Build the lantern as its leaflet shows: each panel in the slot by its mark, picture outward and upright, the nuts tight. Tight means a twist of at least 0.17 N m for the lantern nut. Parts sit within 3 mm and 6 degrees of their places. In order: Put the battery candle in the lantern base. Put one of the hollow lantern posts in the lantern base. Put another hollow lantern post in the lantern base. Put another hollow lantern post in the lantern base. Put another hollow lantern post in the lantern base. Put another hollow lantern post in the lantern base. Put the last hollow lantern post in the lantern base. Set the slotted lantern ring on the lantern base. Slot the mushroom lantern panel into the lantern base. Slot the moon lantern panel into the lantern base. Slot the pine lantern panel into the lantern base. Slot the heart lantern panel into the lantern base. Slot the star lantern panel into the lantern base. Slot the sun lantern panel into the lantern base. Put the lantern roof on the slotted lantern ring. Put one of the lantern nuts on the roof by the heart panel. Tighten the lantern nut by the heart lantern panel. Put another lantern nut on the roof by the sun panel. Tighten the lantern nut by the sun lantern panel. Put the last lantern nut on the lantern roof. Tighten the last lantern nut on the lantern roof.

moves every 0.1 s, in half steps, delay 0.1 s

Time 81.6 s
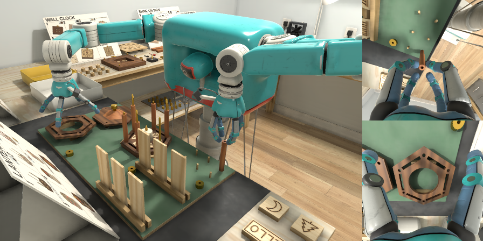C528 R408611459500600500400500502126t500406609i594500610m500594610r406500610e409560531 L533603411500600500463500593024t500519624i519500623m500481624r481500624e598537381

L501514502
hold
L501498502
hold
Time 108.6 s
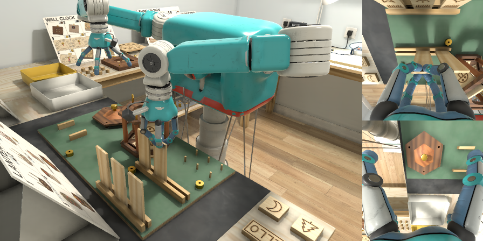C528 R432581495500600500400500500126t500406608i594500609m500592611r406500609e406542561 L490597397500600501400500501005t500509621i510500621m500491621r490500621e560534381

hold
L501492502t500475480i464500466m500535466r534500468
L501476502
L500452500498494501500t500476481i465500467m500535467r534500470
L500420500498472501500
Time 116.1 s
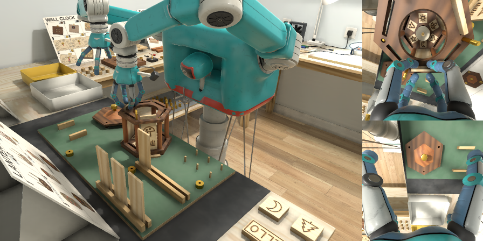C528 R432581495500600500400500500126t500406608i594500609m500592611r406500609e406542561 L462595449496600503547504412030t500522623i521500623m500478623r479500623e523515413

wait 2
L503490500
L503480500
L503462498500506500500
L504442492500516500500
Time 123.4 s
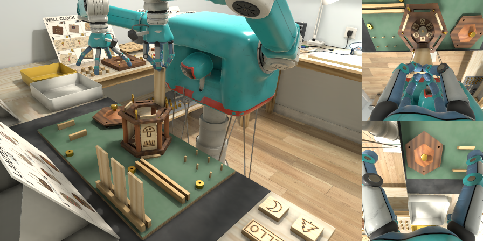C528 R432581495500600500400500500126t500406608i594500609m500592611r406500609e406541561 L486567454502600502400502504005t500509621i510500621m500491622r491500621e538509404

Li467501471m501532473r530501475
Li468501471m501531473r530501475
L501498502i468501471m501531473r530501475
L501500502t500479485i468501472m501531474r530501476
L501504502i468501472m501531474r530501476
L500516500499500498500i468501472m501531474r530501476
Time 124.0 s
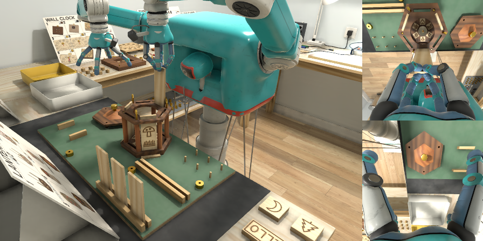C528 R432581495500600500400500500126t500406608i594500609m500592611r406500609e406541561 L486567454502600502400502504005t500509621i510500621m500491622r491500622e538509404

L499530498500500497500i468501472m502531474r530501476
L497544500500500497500i468501472m502531474r530501476
L497554500500500497500i468501472m502531474r530501476
L500558500i468501471m502531474r530501476
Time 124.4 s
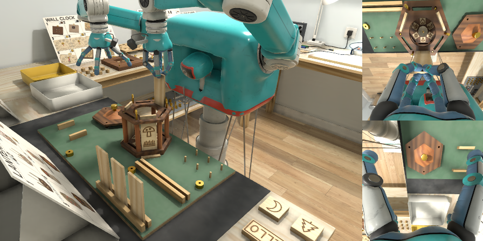C528 R432581495500600500400500500126t500406608i594500609m500592611r406500609e406541561 L486575454504600502400504504005t500509621i510500621m500491622r491500622e535513403

L503558500i468501471m502531474r529501476
L501552502t501479485i468501471m502531474r529501476
L501544502t501479485i468501471m502531474r529502476
L501528502t501479485i468501471m502531474r529502476
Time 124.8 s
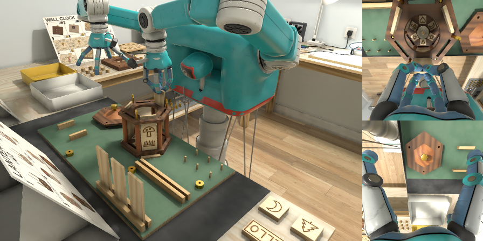C528 R432581495500600500400500500126t500406608i594500609m500592611r406500609e406542561 L486588454505600502400505504005t500509621i510500621m500491622r491500622e532519402

L503514500t501479485i468501471m502531474r529502476
L502504499t501479485i468501471m502531474r529502476
Lt501479485i468501471m502531474r529502476
Lt501479485i468501471m502531474r529502476
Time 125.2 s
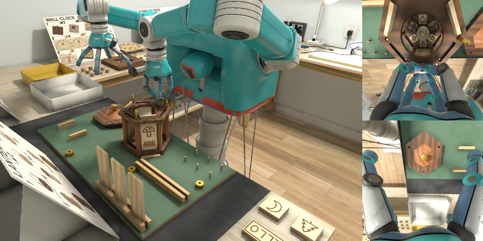C528 R432581495500600500400500500126t500406608i594500609m500592611r406500609e406541561 L486591454505600502400505504005t500509621i510500621m500491622r491500622e531520401

Lt501479485i468501471m502531474r529502476
Lt501479485i468502471m502531474r529502476
L501502502t501479485i468502471m502531474r529502476
L503506500503500500500t501479485i468502471m502531474r529502476e502500499
L502512499t501479485i468502471m502531474r529502476
L502512499t501479485i468502471m502531474r529502476
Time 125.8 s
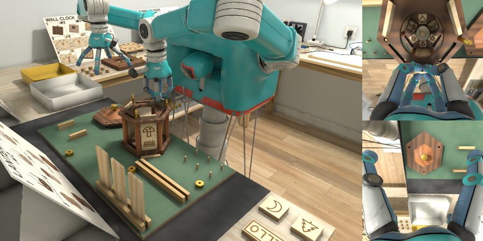C528 R432581495500600500400500500126t500406608i594500609m500592611r406500609e406541561 L486593454505600503400505504005t500509621i510500621m500491622r491500622e532521401

L501510502t501479485i468502471m502531474r529502476
Lt501479485i468502471m502531474r529502476
Lt501479485i468502471m502531474r529502477
Lt501479485i468502471m502531474r529502477
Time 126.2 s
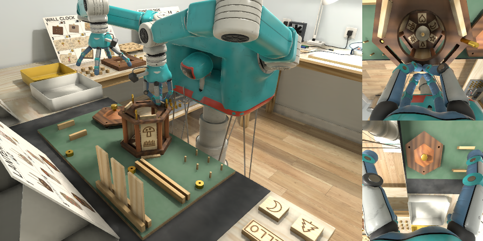C528 R432581495500600500400500500126t500406608i594500609m500592611r406500609e406541561 L486595454505600503400505504005t500509621i510500621m500491622r491500622e531522401

Lt501484490i474501480m502525482r523502484
Lt500494497i490501494m501509495r509501495
Lt500501500i501500500m500499500r499500500
Lt500502500i502500500m500498500r498500500
Lt500503500i503500500m500497500r497500500
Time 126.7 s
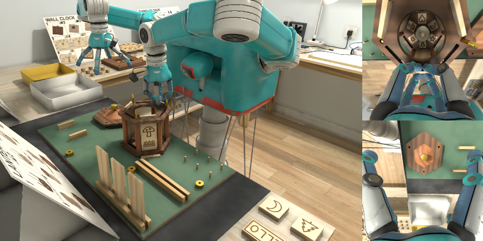C528 R432581495500600500400500500126t500406608i594500609m500592611r406500609e406541561 L486595454505600503400504504009t500511622i511500622m500489622r489500622e531522401

Lt500503500i504500500m500496500r497500500
Lt500508500i509500500m500491500r491500500
Lt500509501i508500501m500491501r490500501
Lt500506501m500494501r493500501
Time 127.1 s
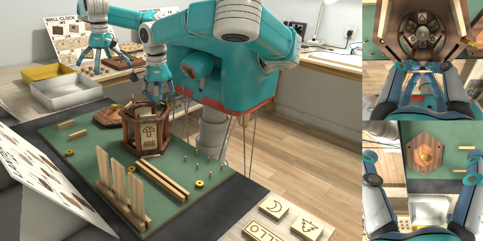C528 R432581495500600500400500500126t500406608i594500609m500592611r406500609e406541561 L486595454505600503400505504024t500519622i519500622m500481622r482500622e531522401

hold
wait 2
L501494502
L501486502
L502472499
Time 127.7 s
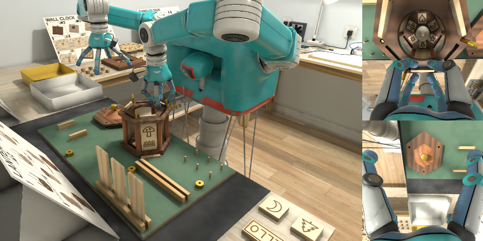C528 R432581495500600500400500500126t500406608i594500609m500592611r406500609e406542561 L486594454505600503400505504029t500522623i521500623m500479623r479500623e531521401

L498446494
L493428483
L478448449498500501500
L462482412
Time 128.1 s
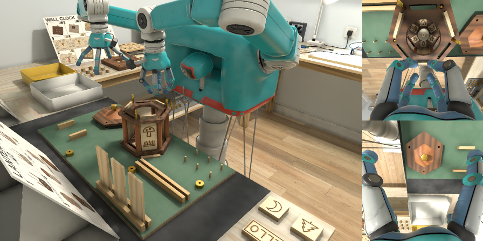C528 R432581495500600500400500500126t500406608i594500609m500592611r406500609e406541561 L483583449504600503400504504029t500522623i521500623m500479623r479500623e535517400

L453498393498498501500
L452500392
L453498393498498504500
L455498392
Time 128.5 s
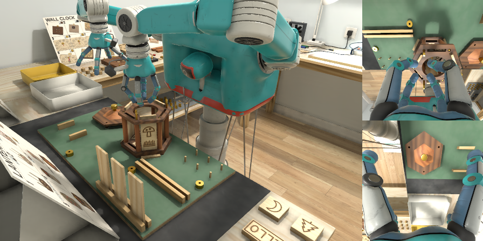C528 R432581495500600500400500500126t500406608i594500609m500592611r406500609e406542561 L473583425503600503400503502029t500522623i521500623m500479623r479500623e538523395

L455498392497500502500
L453500393497500502500
L452498394
L454498398497498502500
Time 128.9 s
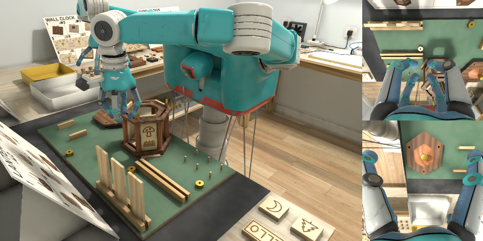C528 R432581495500600500400500500126t500406608i594500609m500592611r406500609e406541561 L462583402502600502400501502029t500522623i521500623m500479623r479500623e534529395

L464498415
L473498438497500502500
L487496468497500502500
hold
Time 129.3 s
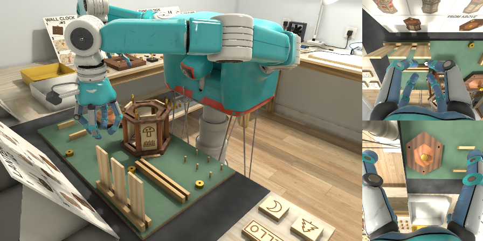C528 R432581495500600500400500500126t500406608i594500609m500592611r406500609e406541561 L456584388501600500400501501029t500522623i521500623m500479623r479500623e527533399

hold
L501496502
L500500500
L500516503
L500534503
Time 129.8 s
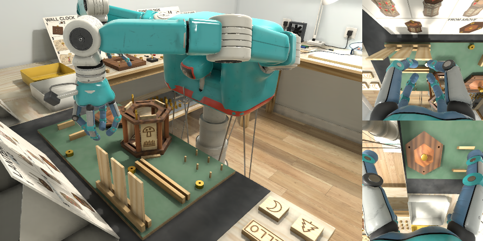C528 R432581495500600500400500500126t500406608i594500609m500592611r406500609e406541561 L456584387500600500400500501029t500522623i521500623m500479623r479500623e527534398

L500542503
L500540503
L502534503
L501528502
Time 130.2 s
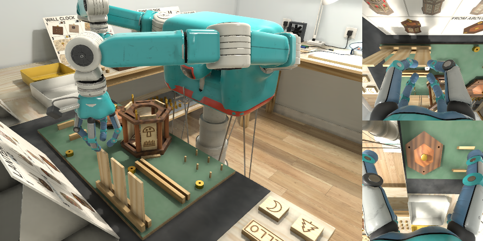C528 R432581495500600500400500500126t500406608i594500609m500592611r406500609e406541561 L455593388500600500400500501029t500522623i521500623m500479623r479500623e527538397

L501516502
L501504502
hold
hold
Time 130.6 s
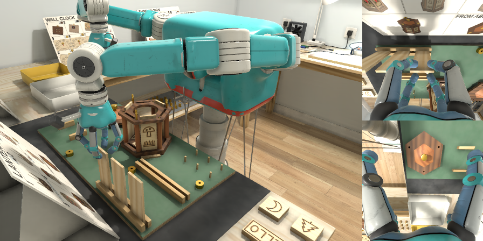C528 R432581495500600500400500500126t500406608i594500609m500592611r406500609e406541561 L455597388500600500400500501029t500522623i521500623m500479623r479500623e527539397

Lt500497500i497500500m500504500r504500500
Lt500489500i489500500m500511500r512500500
Lt500489500m500511500
Lt500496498i493500497m500507497r507500497
Lt500485491i478500487m500523486r523500486
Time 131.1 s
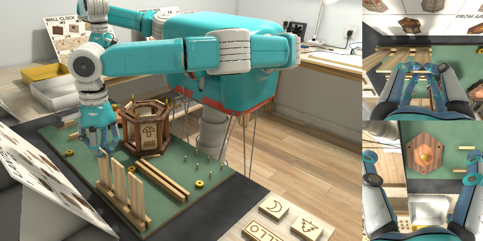C528 R432581495500600500400500500126t500406608i594500609m500592611r406500609e406541561 L455597388500600500400500501011t500512623i513500623m500488623r488500623e527539397

Lt500478485i470500477m500531476r531500476
Lt500474480i466500470m500535469r534500469
Lt500473478i463500465m500537464r536500465
Lt500474479m500536465
